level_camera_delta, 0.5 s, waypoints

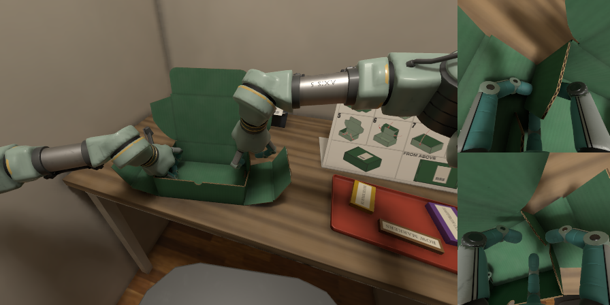R 54 360 436, 0 92 38, 39 35 -85, 41, tips 0 -28 132, 25 14 132, -25 14 133. L -179 436 471, 17 79 59, 61 -56 56, 0, tips 0 8 131, 10 -5 133, -5 -1 131. Base. Head 8 38. Camera 1249, 0 63 78, 100 0 0

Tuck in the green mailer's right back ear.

R503553496500500500491t500505500i496498500m504497500 L500509498500501500511t500485488i476514477m520510479 B500500500 E501500
